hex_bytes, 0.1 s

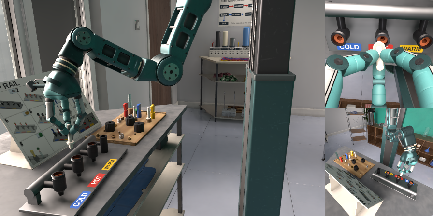R -265 270 722, 0 100 0, 65 -1 76, 4, tips 0 -9 152, 9 5 152, -10 6 152. Base. Camera 439, -1 29 96, 100 3 0

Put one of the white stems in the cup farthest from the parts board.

75E71E7EC800800800FFF800800800800800800800800800800800800
